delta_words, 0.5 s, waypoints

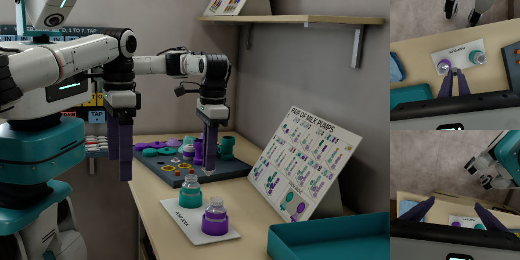R -155 302 861, 0 100 0, -35 0 94, 128. L 48 358 1045, -1 100 1, -25 -2 97, 15. Base. Camera 529, 1 25 97, 100 -3 0

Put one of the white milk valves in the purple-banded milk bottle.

R right 0 tipaway 0 L right 20 down 30 near 51 cw 4 close 5 B500500500
